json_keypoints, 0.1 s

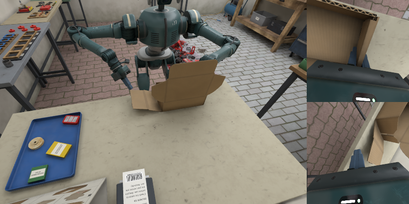R 382 -275 42, 49 42 -76, 44 64 63, 0. L 505 104 22, 1 0 -100, 2 100 0, 9. Base. Camera 1047 -304 618, -66 17 -73, 24 97 1
{"right": {"points": [323.2, -325.7, 133.6, 377.5, -281.5, 35.6, 386.2, -268.7, 48.3]}, "left": {"points": [504.3, 104.2, 142.4, 505.3, 119.1, 22.4, 504.6, 89.7, 22.3]}, "base": [0.0, 0.0, 0.000]}

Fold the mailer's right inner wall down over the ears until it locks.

{"right": {"points": [334.5, -361.4, 110.2, 392.8, -306.1, 20.5, 397.9, -292.5, 34.5]}, "left": {"points": [504.0, 103.5, 136.0, 504.1, 117.6, 16.0, 503.3, 90.2, 15.9]}, "base": [0.1, 0.0, 0.000]}
